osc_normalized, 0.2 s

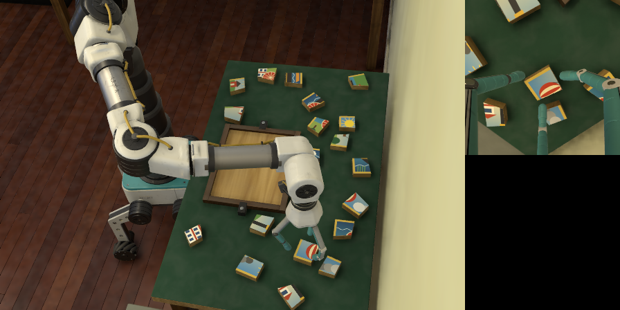R 520 -627 44, 0 0 -100, 100 9 0, 66, tips 0 -40 200, 34 20 200, -34 20 200. Base. Camera 479 -1351 1354, -9 61 -78, 99 1 -10

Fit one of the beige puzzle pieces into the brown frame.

[0.003, -0.005, -0.055, 0.000, 0.000, 0.000, 0.24, 0.000, 0.000, 0.000, 0.000, 0.000, 0.000, 0.000, 0.000, 0.000, 0.000, 0.000, 0.000]
